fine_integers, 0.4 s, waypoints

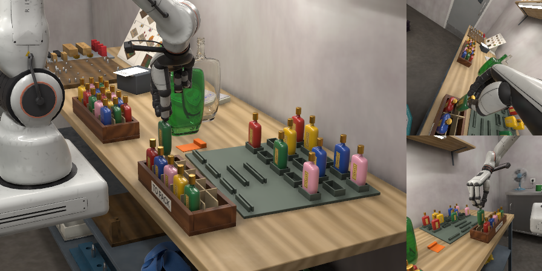R 430 170 200, 3 3 -100, 27 96 3, 5, tips 22 53 177, 34 80 178, 9 80 178, -15 61 79, -31 59 72. Base. Camera -211 -1328 742, 42 84 -35, 89 -45 0
42955,17000,20024,4274,30889,446,512,2200,5344,17668,3405,7975,17774,925,7995,17783,-1469,6092,7948,-3119,5919,7238,0,0,0

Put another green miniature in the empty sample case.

42955,17000,18424,3560,31153,20,0,2267,6452,17283,3293,7499,17644,879,7456,17548,-1505,6144,7906,-3015,5858,7280,15,13,0
